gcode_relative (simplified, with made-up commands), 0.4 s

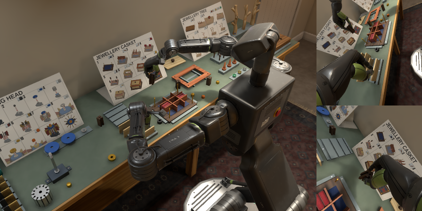R 609 44 169, 1 1 -100, 86 51 1, 10, tips 15 28 124, 16 62 126, 7 45 64, -10 41 57, -21 40 52. L 372 276 125, -1 0 -100, -64 77 0, 0, tips 15 -39 124, 17 -51 125, 6 -44 68, -10 -41 61, -21 -40 55. Base. Camera -391 886 1125, 56 -50 -67, -67 -74 -1

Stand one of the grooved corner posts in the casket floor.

T1 G91 G1 X-39.8 Y-72.5 Z-0.4 A0.0 B0.0 C-15.1 S0.0
T1 M100 (middle) 0.0 0.3 -1.3
T1 M100 (ring) 0.4 1.9 -0.5
T1 M100 (little) -0.3 1.0 -0.9
T2 G91 G1 X-0.1 Y0.4 Z-0.1
